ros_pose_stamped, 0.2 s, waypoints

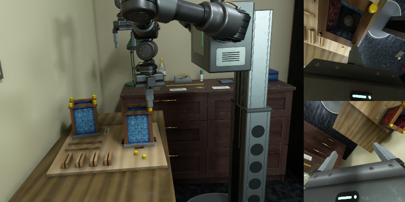R 466 -203 396, 0 0 -100, 71 71 0, 110. L 373 212 191, 0 0 -100, -98 -18 0, 0. Base. Camera 414 1244 488, -5 -96 -27, -100 6 -5
right_pose: {position: {x: 0.4661, y: -0.2034, z: 0.3961}, orientation: {x: -0.383, y: -0.924, z: 0.000, w: 0.000}}
right_gripper: {position: 0.1100}
left_pose: {position: {x: 0.3729, y: 0.2125, z: 0.1907}, orientation: {x: -0.769, y: 0.639, z: 0.001, w: 0.001}}
left_gripper: {position: 0.0000}
base: {forward: 0.0000, left: 0.0000, turn_left: 0.000}

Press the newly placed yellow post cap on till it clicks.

right_pose: {position: {x: 0.4665, y: -0.2033, z: 0.3957}, orientation: {x: -0.383, y: -0.924, z: 0.000, w: 0.001}}
left_pose: {position: {x: 0.3731, y: 0.2125, z: 0.1806}, orientation: {x: -0.769, y: 0.639, z: 0.002, w: 0.001}}
